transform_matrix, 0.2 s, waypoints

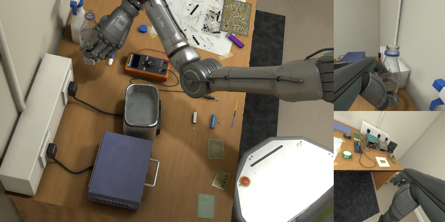R 688 -495 182, 0 0 -100, 100 0 0, 114, tips 18 -13 147, 25 124 148, 5 125 149, -15 125 145, -33 123 122. L 715 581 134, 38 51 -77, 71 -70 -11, 46, tips 20 -23 148, 25 -84 149, 5 -89 149, -15 -86 144, -33 -82 130. Camera -138 1027 1391, 35 -36 -86, -57 -82 11
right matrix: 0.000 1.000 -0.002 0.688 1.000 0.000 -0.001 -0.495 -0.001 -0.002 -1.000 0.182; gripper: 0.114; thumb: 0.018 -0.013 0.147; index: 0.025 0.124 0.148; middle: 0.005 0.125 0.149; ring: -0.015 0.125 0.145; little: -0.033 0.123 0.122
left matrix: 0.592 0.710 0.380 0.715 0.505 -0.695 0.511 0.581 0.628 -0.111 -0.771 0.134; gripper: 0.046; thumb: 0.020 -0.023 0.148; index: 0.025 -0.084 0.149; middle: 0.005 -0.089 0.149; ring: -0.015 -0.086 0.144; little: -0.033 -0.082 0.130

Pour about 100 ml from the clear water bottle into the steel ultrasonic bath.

left matrix: 0.487 0.789 0.374 0.738 0.586 -0.613 0.531 0.599 0.648 -0.040 -0.761 0.114; gripper: 0.031; thumb: 0.020 -0.047 0.143; index: 0.024 -0.073 0.147; middle: 0.005 -0.082 0.148; ring: -0.015 -0.084 0.144
